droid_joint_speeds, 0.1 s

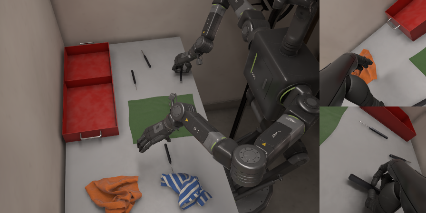R joints 12 94 -58 134 10 -51 98, 286 -386 22, 0 0 -100, 96 -29 0, 1, tips 18 34 106, 19 56 108, 7 44 65, -10 42 57, -22 41 52. L joints 98 35 -105 105 56 -68 80, 519 111 164, 0 0 -100, -100 0 0, 96, tips 15 12 123, 21 -106 124, 4 -106 125, -13 -107 122, -28 -104 102. Torso joints 359. Base. Camera 622 759 1234, -12 -61 -79, -98 18 0

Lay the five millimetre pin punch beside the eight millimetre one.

[0.13, -0.52, 0.21, 0.13, 0.25, -0.54, -0.51, 1.00, 0.000, 0.000, 0.000, 0.000, 0.000, 0.000, 0.000, 0.000, 0.000, 0.000, 0.000, 0.000, 0.000, 0.000, 0.000, 0.00, 0.00, 0.00, 0.00, 0.00, 0.00, 0.00, 0.00, 0.000, 0.000, 0.000, 0.000, 0.000, 0.000, 0.000, 0.000, 0.000, 0.000, 0.000, 0.000, 0.000, 0.000, 0.000, 0.000, 0.000, 0.000, 0.00]
